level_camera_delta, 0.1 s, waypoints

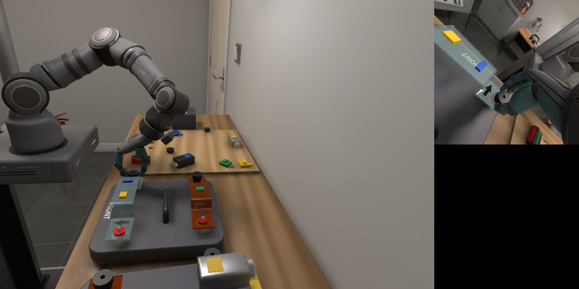R -203 350 588, 0 100 0, -99 0 -12, 24, tips 12 18 104, 20 55 105, 6 55 106. Base. Camera 424, 2 40 92, 100 -5 0

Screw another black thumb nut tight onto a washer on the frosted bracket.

R500500499500500500494t500508498i499496499m500495498 B500499500
